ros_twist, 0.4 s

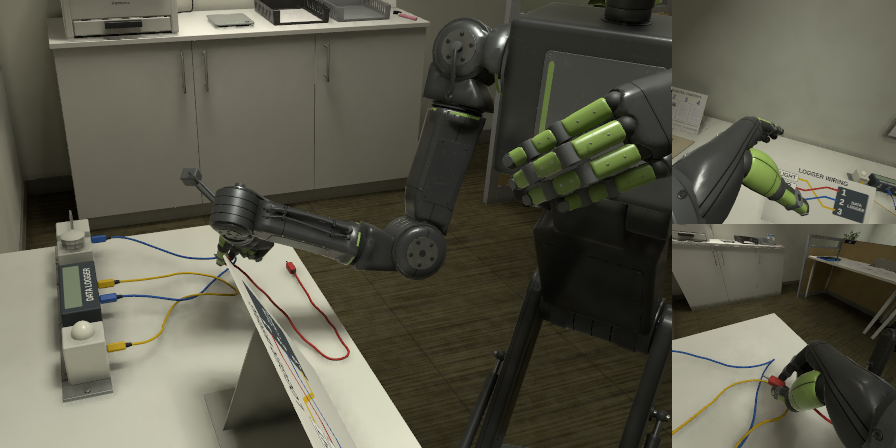R 271 -544 74, 2 -49 -87, -100 -4 0, 1, tips 18 36 125, 16 59 126, 7 45 62, -10 43 56, -22 42 51. L 528 73 492, 4 -76 -64, -98 8 -17, 96, tips 15 12 123, 21 -106 124, 4 -106 125, -13 -107 122, -28 -104 102. Base. Camera 1120 249 719, -75 -49 -45, -56 83 2

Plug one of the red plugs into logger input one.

right_twist: {linear: {x: 0.103, y: -0.046, z: 0.018}, angular: {x: -0.02, y: 0.00, z: 0.70}}
right_gripper: {position: 0.000}
right_thumb: {thumb_x: -0.003, thumb_y: -0.001, thumb_z: 0.000}
right_index: {index_x: 0.000, index_y: 0.000, index_z: 0.000}
right_middle: {middle_x: 0.000, middle_y: 0.000, middle_z: 0.000}
right_ring: {ring_x: 0.000, ring_y: 0.000, ring_z: 0.000}
right_little: {little_x: 0.000, little_y: 0.000, little_z: 0.000}
left_twist: {linear: {x: 0.000, y: 0.000, z: 0.000}, angular: {x: 0.00, y: 0.00, z: 0.00}}
left_gripper: {position: 0.096}
left_thumb: {thumb_x: 0.000, thumb_y: 0.000, thumb_z: 0.000}
left_index: {index_x: 0.000, index_y: 0.000, index_z: 0.000}
left_middle: {middle_x: 0.000, middle_y: 0.000, middle_z: 0.000}
left_ring: {ring_x: 0.000, ring_y: 0.000, ring_z: 0.000}
left_little: {little_x: 0.000, little_y: 0.000, little_z: 0.000}
cmd_vel: {linear: {x: 0.000, y: 0.000}, angular: {z: 0.000}}
